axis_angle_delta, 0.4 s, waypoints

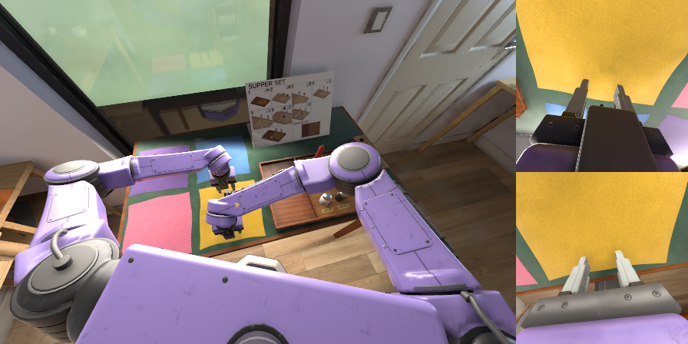R 254 135 29, 0 0 -100, 36 -93 0, 47. L 422 200 29, 0 0 -100, -36 93 0, 47. Base. Head 10 58. Camera 118 12 689, 52 9 -85, 17 -99 0

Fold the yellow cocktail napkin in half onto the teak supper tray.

right position: 0.0 0.0 -1.8
left position: 0.0 0.0 -1.9
base: 0.0 0.0 0.0
head: -0.1 0.0
